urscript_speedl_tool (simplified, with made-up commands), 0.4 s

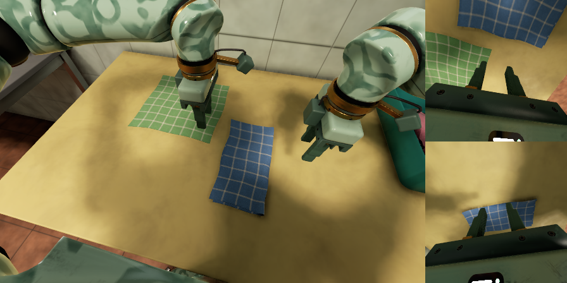R 204 335 222, -5 100 1, -23 0 -97, 40. L -20 330 305, 5 100 -1, -25 0 -97, 39. Base. Head 15 55. Camera 1245, 0 82 57, 100 0 0

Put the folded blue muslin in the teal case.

right: speedl(in_tool([-0.055, -0.006, 0.069, 0.01, -0.04, 0.01]), a=5)
right: rq_move(162)
left: speedl(in_tool([0.058, 0.012, 0.072, -0.01, 0.05, 0.00]), a=5)
left: rq_move(166)
set_base([0.000, 0.000, 0.000])
set_head([0.00, 0.00])
